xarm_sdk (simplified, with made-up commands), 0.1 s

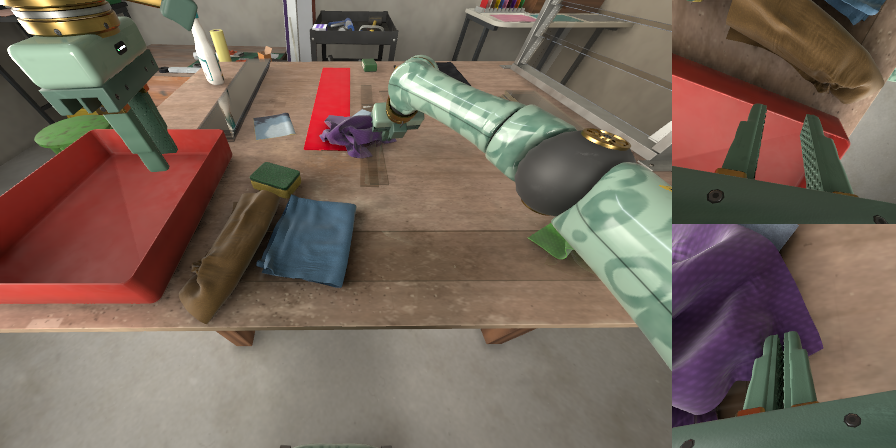R 855 -139 19, 58 1 -81, 7 -100 3, 3. L 518 223 182, 1 1 -100, -99 -17 -1, 29. Base. Head 0 50. Camera 263 0 346, 64 0 -77, 0 -100 0
right.set_servo_cartesian([855.3, -139.3, 18.8, 177.7, -35.5, 5.1])
right.set_gripper_position(24)
left.set_servo_cartesian([518.4, 223.1, 182.3, -179.5, 0.5, -80.4])
left.set_gripper_position(225)
base.move(0.0, 0.0, 0.0)
head.move(0.1, 50.0)

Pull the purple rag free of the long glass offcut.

right.set_servo_cartesian([855.6, -139.2, 17.2, 177.6, -35.7, 5.1])
right.set_gripper_position(0)
left.set_servo_cartesian([518.6, 222.9, 182.2, -179.5, 0.5, -80.4])
